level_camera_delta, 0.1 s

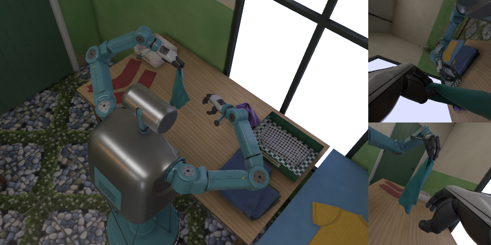R 149 1286 1004, -40 86 31, -30 -44 85, 36, tips 15 21 124, 21 72 126, 4 73 125. L 6 1127 1117, 51 85 10, -69 34 64, 0, tips 15 -44 122, 22 -57 125, 4 -54 124. Base. Camera 1538, 2 82 58, 100 -3 0

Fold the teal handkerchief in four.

R489499517489499508499t500500500i500500500m500500500 L492500496500500500500t502487494i499511496m500503499 B500500500
